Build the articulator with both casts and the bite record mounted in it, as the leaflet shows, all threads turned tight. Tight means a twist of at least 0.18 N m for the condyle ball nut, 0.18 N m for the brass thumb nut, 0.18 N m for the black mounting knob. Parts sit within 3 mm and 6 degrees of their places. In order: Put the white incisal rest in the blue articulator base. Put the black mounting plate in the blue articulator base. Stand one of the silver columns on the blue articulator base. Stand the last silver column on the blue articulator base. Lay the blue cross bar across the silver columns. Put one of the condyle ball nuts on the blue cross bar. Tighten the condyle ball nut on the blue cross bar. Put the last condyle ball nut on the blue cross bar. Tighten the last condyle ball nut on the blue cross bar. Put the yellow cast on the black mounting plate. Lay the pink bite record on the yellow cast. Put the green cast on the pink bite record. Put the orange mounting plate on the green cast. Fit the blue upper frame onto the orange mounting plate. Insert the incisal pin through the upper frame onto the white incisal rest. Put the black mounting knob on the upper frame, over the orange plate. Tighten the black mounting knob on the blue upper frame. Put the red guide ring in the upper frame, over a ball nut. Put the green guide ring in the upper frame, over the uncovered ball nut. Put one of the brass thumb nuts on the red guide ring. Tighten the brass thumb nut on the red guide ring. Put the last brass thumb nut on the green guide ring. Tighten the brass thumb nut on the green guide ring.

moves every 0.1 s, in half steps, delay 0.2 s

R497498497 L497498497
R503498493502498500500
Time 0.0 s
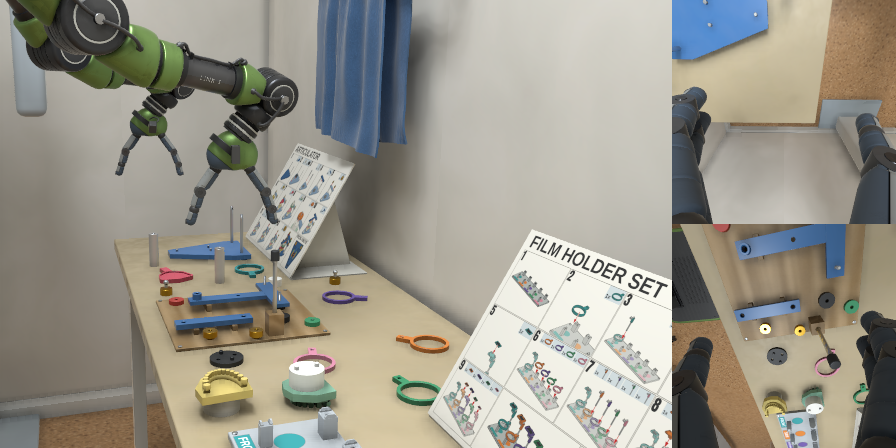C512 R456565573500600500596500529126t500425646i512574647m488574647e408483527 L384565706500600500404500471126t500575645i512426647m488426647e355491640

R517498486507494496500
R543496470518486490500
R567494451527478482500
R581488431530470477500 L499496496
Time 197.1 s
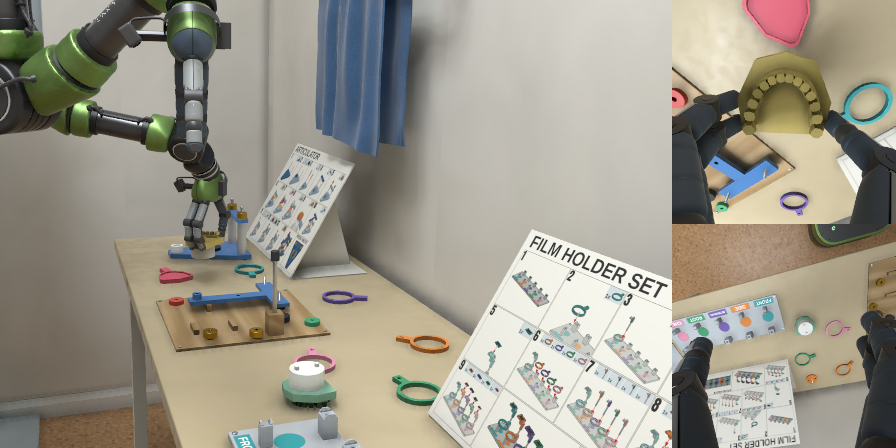C512 R458518476499600500478500598126t500425646i512574647m488574647e387511514 L433592640499600499543501590068t500542645i512456647m488458646e343511618

B503538500
B503531500
B502525500
B501518500
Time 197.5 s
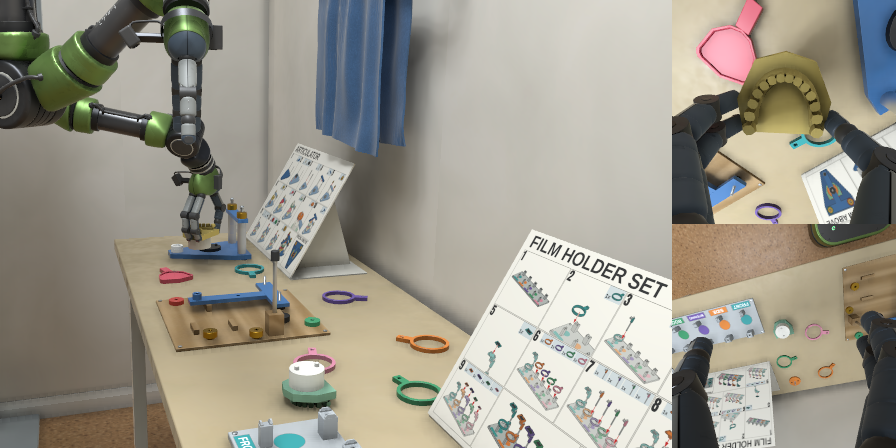C512 R453518495499600500478500598126t500425646i512574647m488574647e381511532 L427592659499600499543501590068t500542645i512456647m488458646e338511636

B501511500
hold
hold
hold
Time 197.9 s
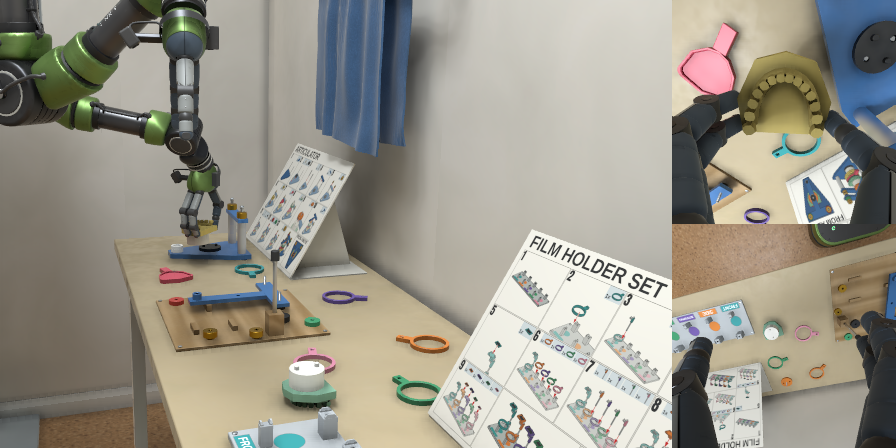C512 R450518503499600500478500598126t500425646i512574647m488574647e379511541 L425592667499600499543501590068t500542645i512456647m488458646e335511644

hold
hold
hold
L498500519500488500500
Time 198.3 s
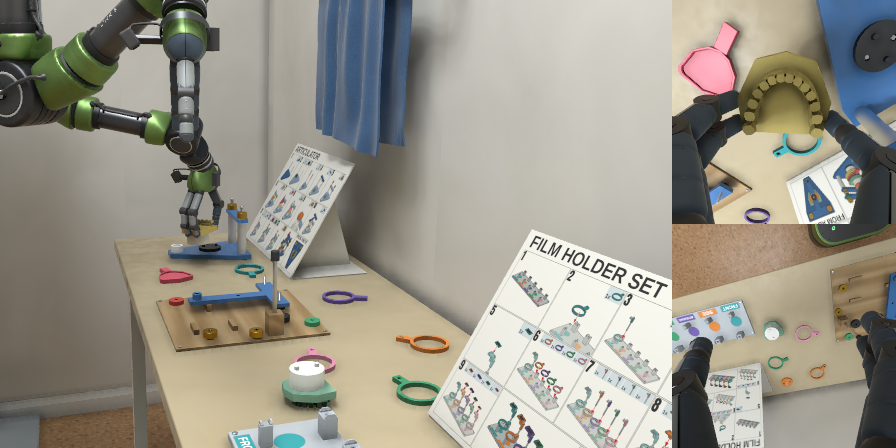C512 R451518502499600501478499598126t500425646i512574647m488574647e379511541 L425592666499600499543501590068t500542645i512456647m488458646e335511644

L499502535500476500500
L502504557500458500500
L502506575500446500500
L503506591500436500500
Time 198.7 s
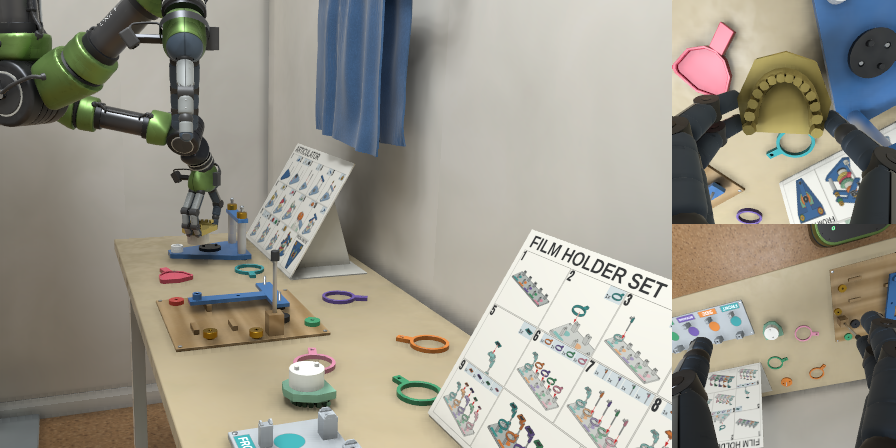C512 R450518503499600500478499598126t500425646i512574647m488574647e379511541 L425593669499600499537501593068t500542645i512456647m488458646e337511644

L505508599500434500500
L503506598500436500500
L503506589500440500500
L500508567502454500500
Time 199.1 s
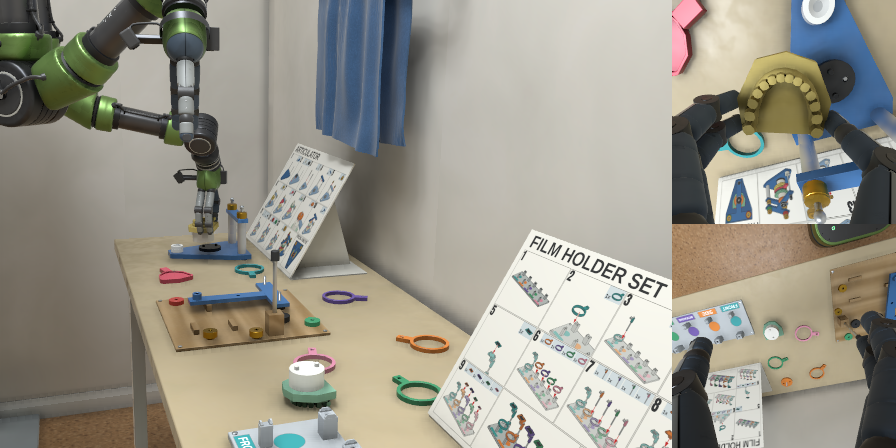C512 R451518503499600501478499598126t500425646i512574647m488574647e379511541 L426594684500600498502502600068t500542645i512456647m488458646e346511647

L499512545502470500500
L499514523502484502500
L500514508
L498510502500498500500
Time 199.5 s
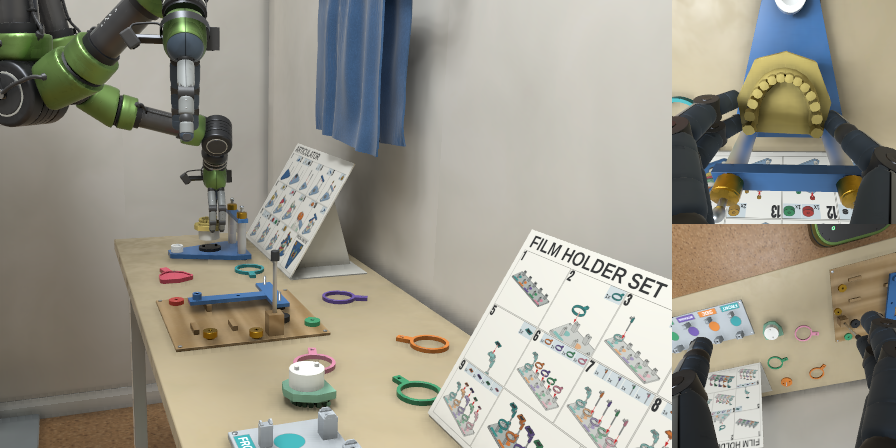C512 R451518503499600500478499598126t500425646i512574647m488574647e379511541 L426596697501600498472502596068t500542645i512456647m488458646e356509652

hold
hold
hold
L502500498498500502500
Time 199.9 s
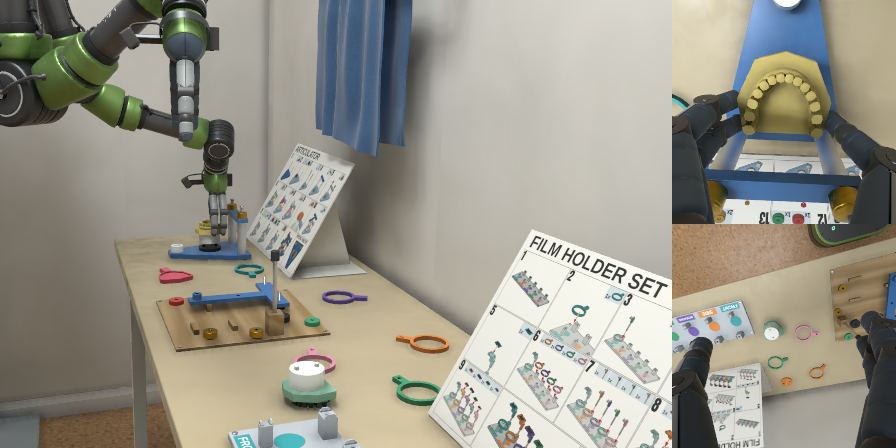C512 R450518503499600500478499598126t500425646i512574647m488574647e379511541 L426599698501600498469502595068t500542645i512456647m488458646e358508653

L503504497497500505500
L503508497
L500510498
L498512498500500502500
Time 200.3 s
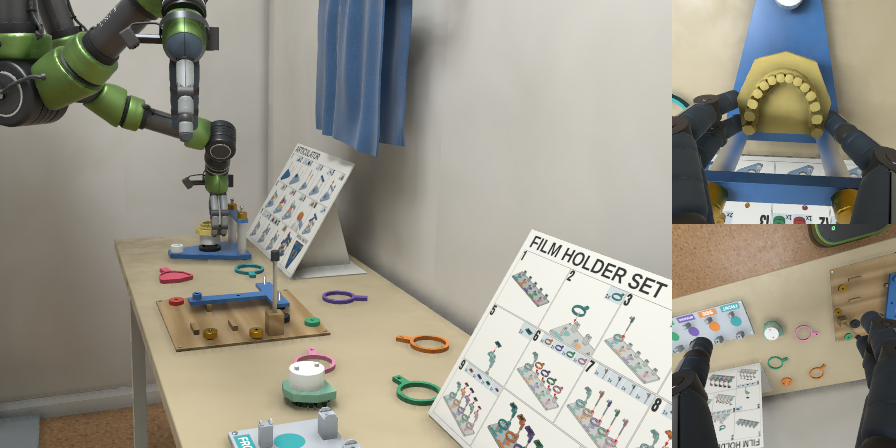C512 R450518503499600500478499598126t500425646i512574647m488574647e379511541 L427599698499600497469503595068t500542645i512456647m488458646e359508653

L498510500
L498506500
hold
hold
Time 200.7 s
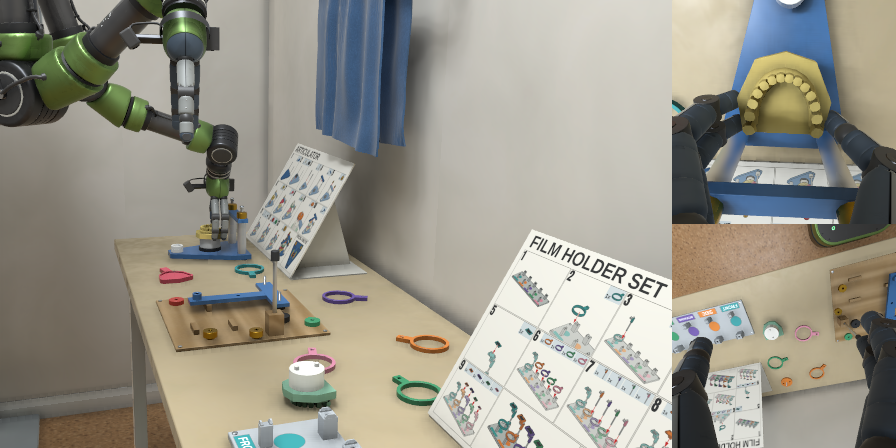C512 R451518503499600500478499598126t500425646i512574647m488574647e379511541 L427602698498600497469502595068t500542645i512456647m488459646e361507654

Lt500483498i500516498m500514498
Lt500494500i500505500m500505500
Lt500501500i500499500m500499500
Lt500502500i500498500m500498500
Lt500503500i500497500m500497500
Lt500504500i500496500m500496500
Lt500509500i500492500m500492500
Lt500507500i500495500
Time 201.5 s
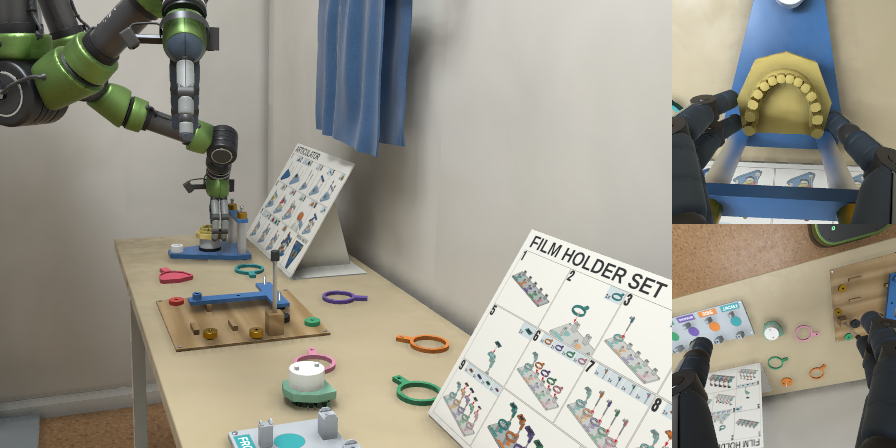C512 R450518503499600500478499598126t500425646i512574647m488574647e379511541 L427602698498600497469502595074t500546645i512453647m488456646e362507654

Li500498500
hold
L498496500
L498480500
L498462500
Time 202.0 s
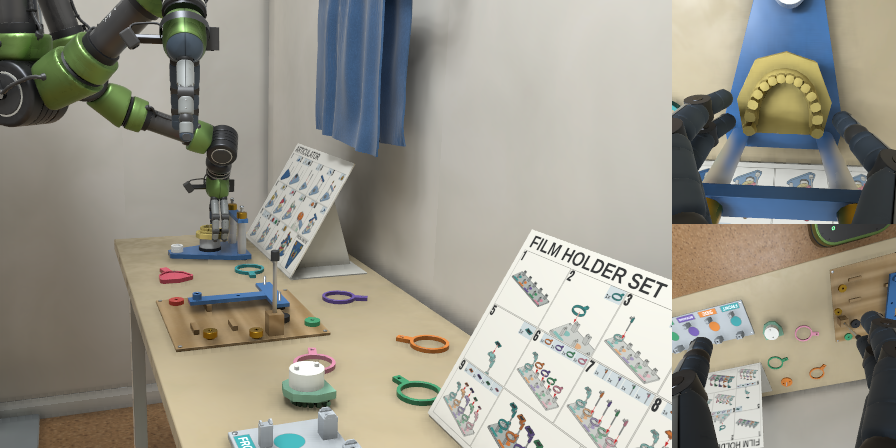C512 R450518503499600500478499598126t500425646i512574647m488574647e379511541 L427602698498600497469502595088t500553645i512448647m488449646e362507654

L498448498
L498448498
L498464498
hold
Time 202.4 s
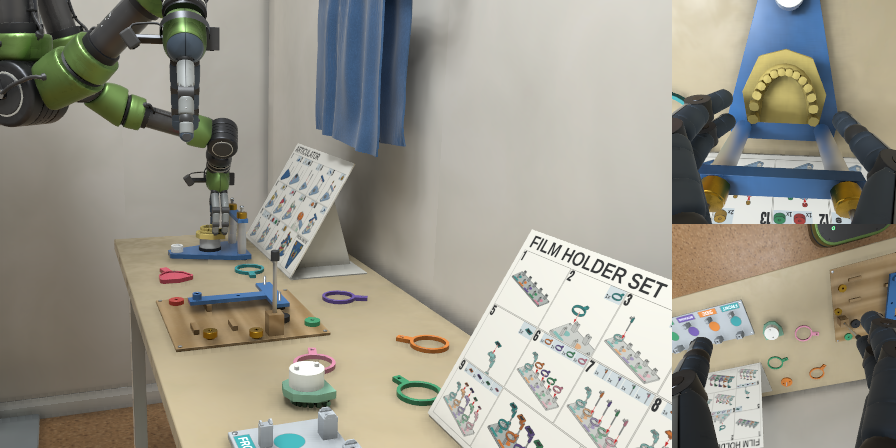C512 R451518503499600500478499598126t500425646i512574647m488574647e379511541 L427597698498600497469502595088t500553645i512448647m488449646e359508653

hold
hold
L493494485500512500500t500495500i500504500m500505500
L485488466500526498500t500487500i500512500m500513500
